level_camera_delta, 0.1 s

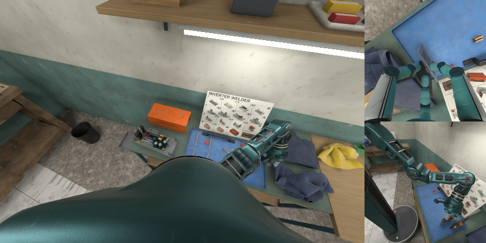R 465 697 198, 5 100 -1, -25 2 97, 25, tips 0 -21 152, 18 10 153, -18 10 153. Base. Camera 843, 0 84 54, 100 0 0

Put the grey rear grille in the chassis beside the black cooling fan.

R500515500500500500501t500500500i500500500m500500500
